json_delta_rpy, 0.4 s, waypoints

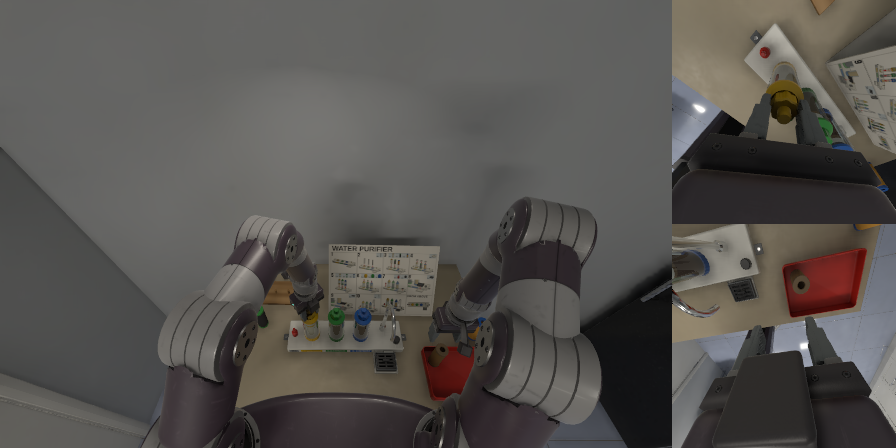R 332 -304 273, -1 0 -100, 0 -100 0, 59. L 434 91 205, -1 0 -100, 61 -79 0, 37. Base. Camera 24 -2 1018, 71 1 -70, 1 -100 0

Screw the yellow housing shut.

{"right": {"position": {"x": 0.6, "y": 0.2, "z": -0.2}, "rotation": {"roll": 0.0, "pitch": 0.1, "yaw": 0.8}}, "left": {"position": {"x": -0.3, "y": 0.8, "z": -0.1}, "rotation": {"roll": -0.2, "pitch": 0.2, "yaw": -37.1}, "grip": 0.00}, "base": {"forward": 0.6, "left": 0.6, "turn_left": 0.0}}
